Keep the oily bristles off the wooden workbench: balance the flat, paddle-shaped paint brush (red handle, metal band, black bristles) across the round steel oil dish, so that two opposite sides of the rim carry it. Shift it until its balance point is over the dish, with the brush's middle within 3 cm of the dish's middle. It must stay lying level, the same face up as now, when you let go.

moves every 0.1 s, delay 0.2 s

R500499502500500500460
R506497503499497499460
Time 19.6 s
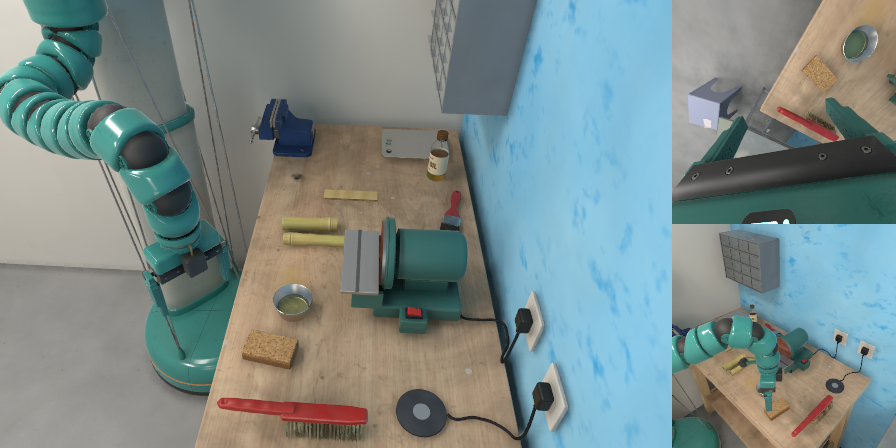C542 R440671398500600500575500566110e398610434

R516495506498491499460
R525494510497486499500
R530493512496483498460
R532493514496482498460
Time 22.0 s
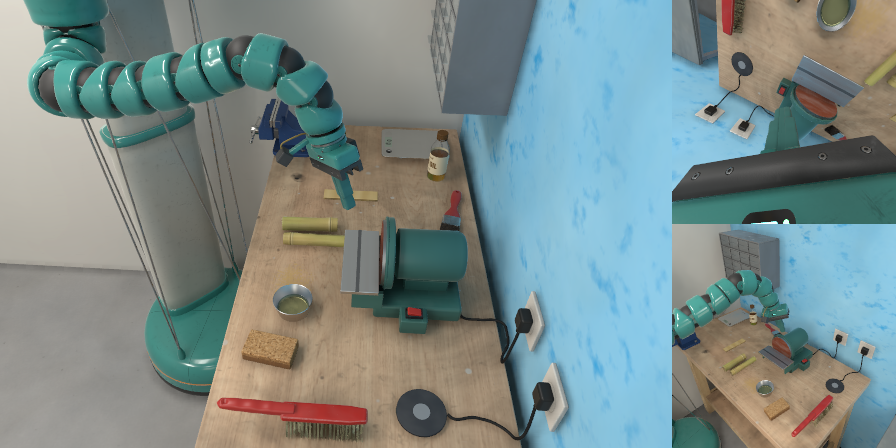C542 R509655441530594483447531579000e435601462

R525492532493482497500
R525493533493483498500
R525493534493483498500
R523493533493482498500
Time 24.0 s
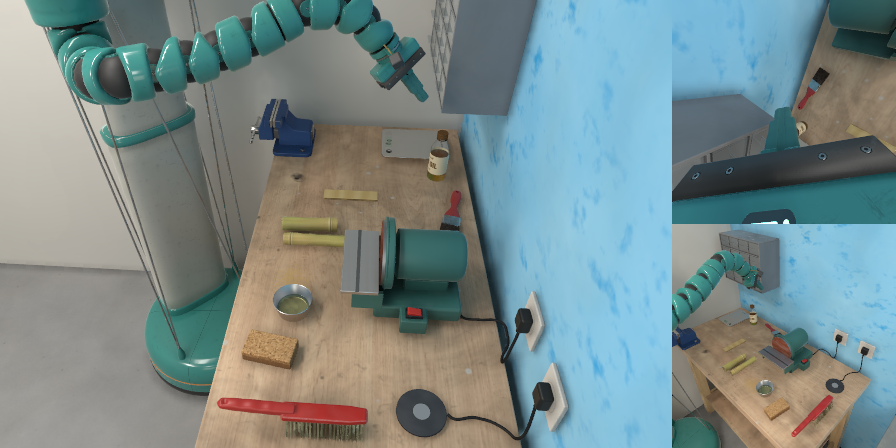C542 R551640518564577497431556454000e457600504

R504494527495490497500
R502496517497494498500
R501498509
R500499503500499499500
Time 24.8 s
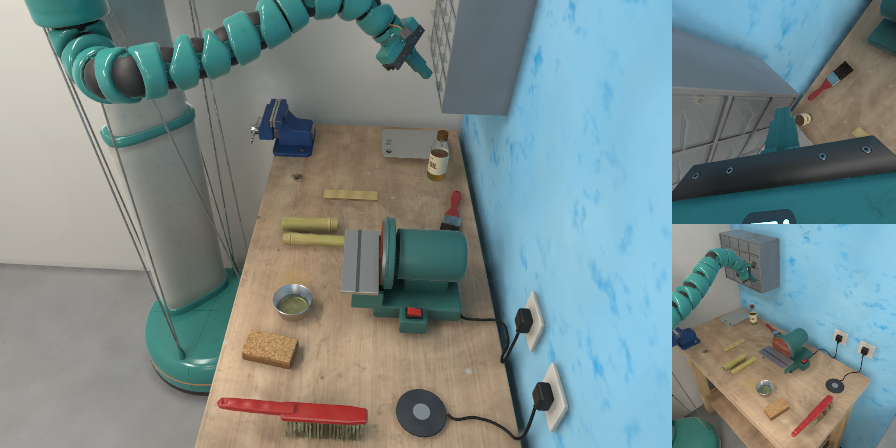C542 R555633536570571505448555435000e460600513

hold
hold
hold
hold
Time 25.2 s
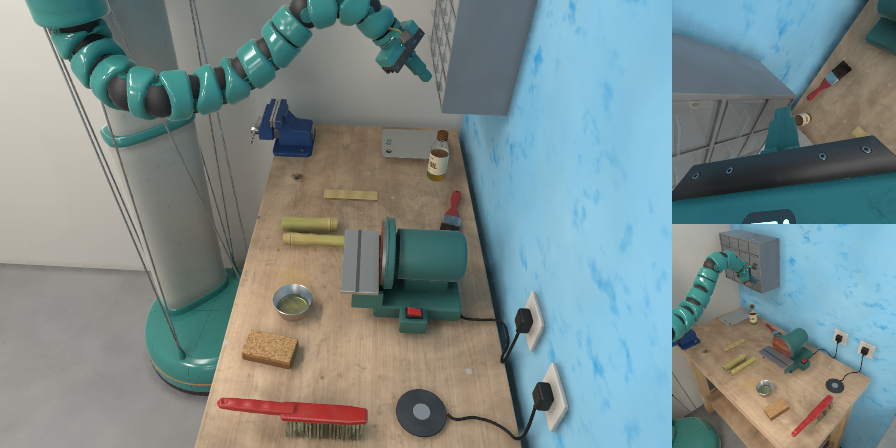C542 R554637532568573503444555437000e463617523

R499499501
hold
R498498501
hold
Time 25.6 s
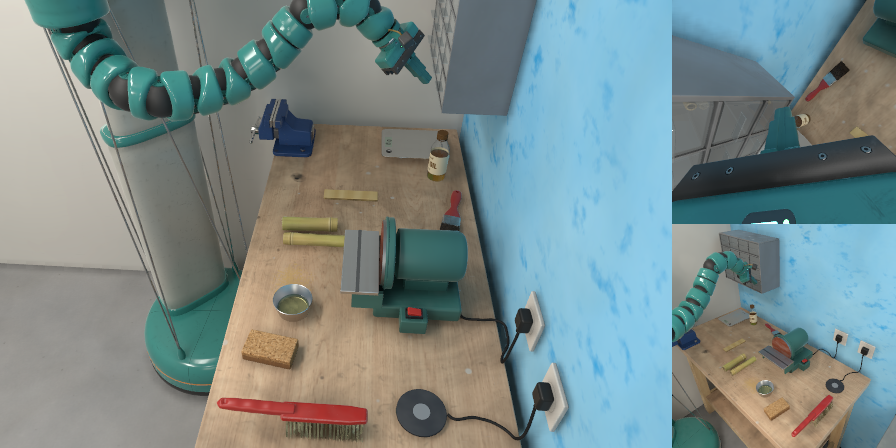C542 R554637532568573502444554437000e463618524

hold
R499500501
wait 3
R499501501
R499505501e501506500
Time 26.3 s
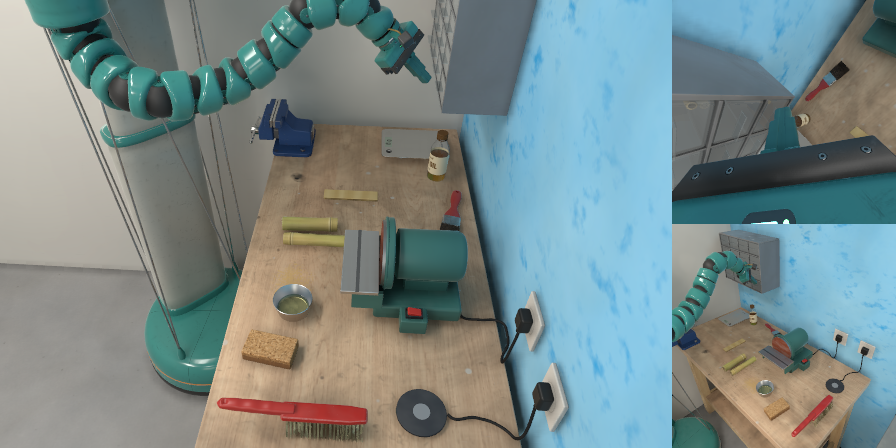C542 R554637533568573502444554437000e463618524

R499510501e501510499
R499514501e501514499
R499518501e500518500
R499522501e500521500
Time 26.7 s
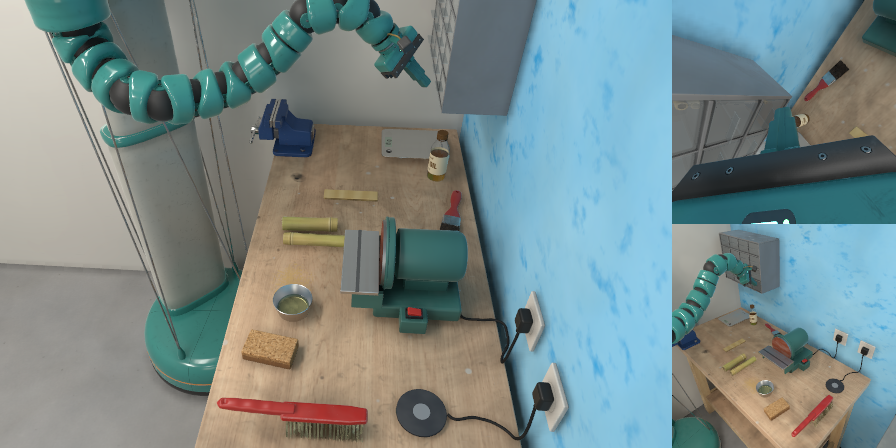C542 R554640533568573502444554437000e463621524

R499520501e500520499
R499519500e501520499
R499517500e501518499
R499516501e501517499
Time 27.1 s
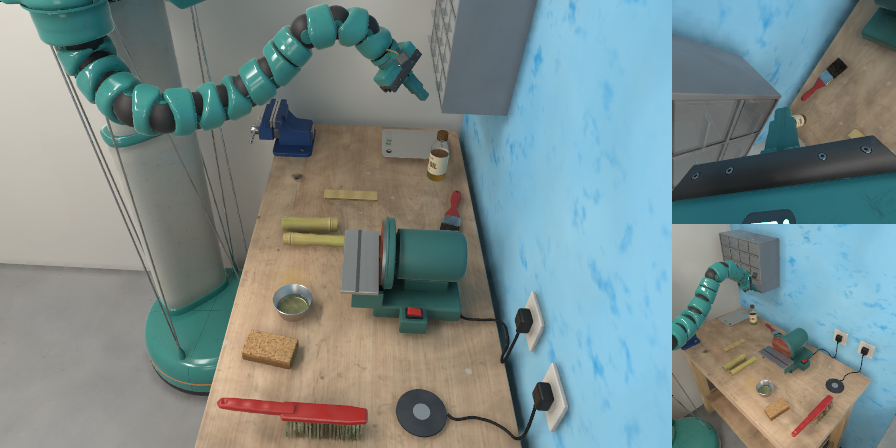C542 R554649533568573502444554437000e463629525

R499517501e501518499
R499520501e501520499
R499519501e501519499
R499518500e501519499
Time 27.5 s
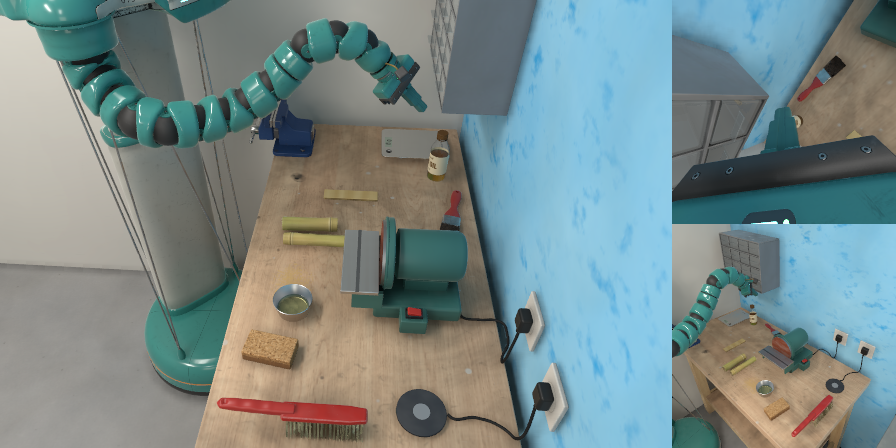C542 R554657533568573502444554437000e463637525

R499517500e501518499
R499516501e501517500
R499515501e501516499
R499517501e501517499
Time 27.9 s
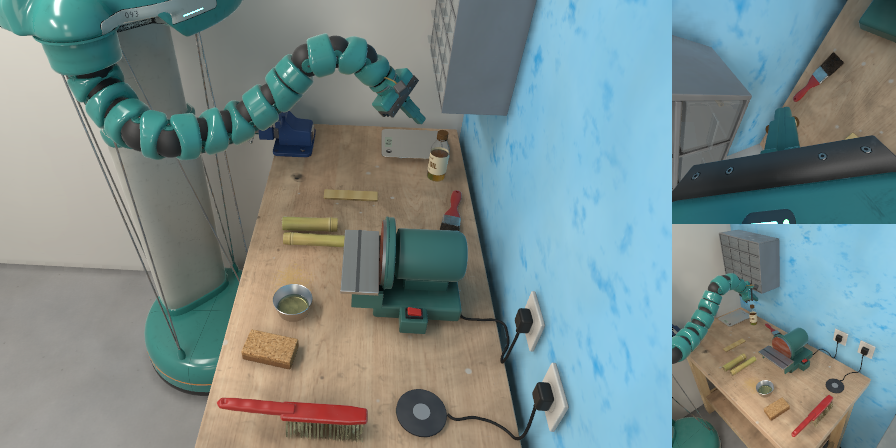C542 R554665532568573502444554437000e463645525

R499517500e501517499
R499515501e501516499
R499516501e501517499
R499516501e501517499
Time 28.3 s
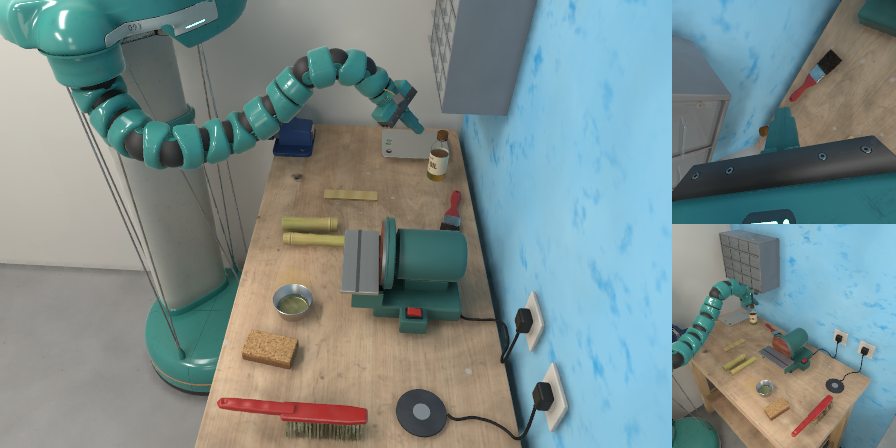C542 R554672532568573502444554437000e463652525

R500517501e501518499
R499520501e501521500
R499520501e500520500
R499517501e500517499
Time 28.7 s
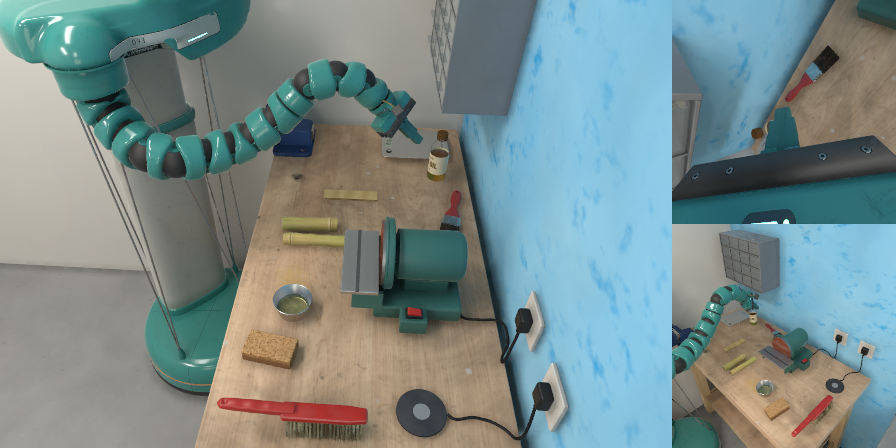C542 R554680533568573502444554437000e463660525

R499516500e501517499
R499517500e501518499
R499517501e501517499
R499515501e501516499
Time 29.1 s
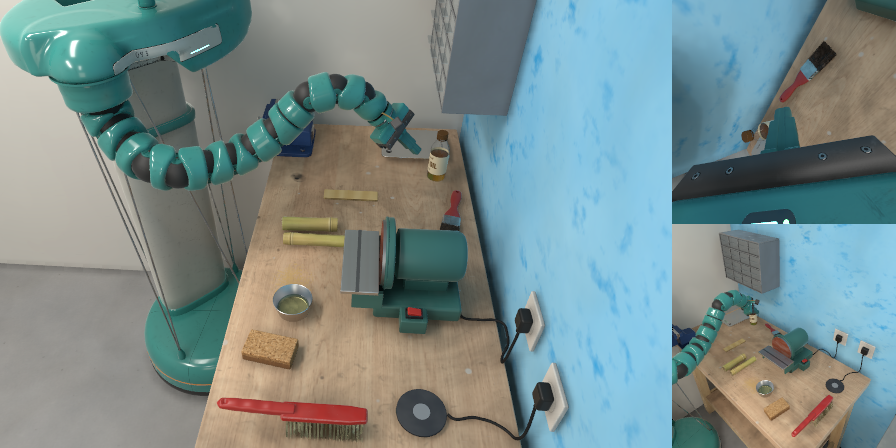C542 R554688533568573502444554437000e463668525

R499516501e501517499
R500517501e501518499
R500519500e501519499
R499516500e500518499
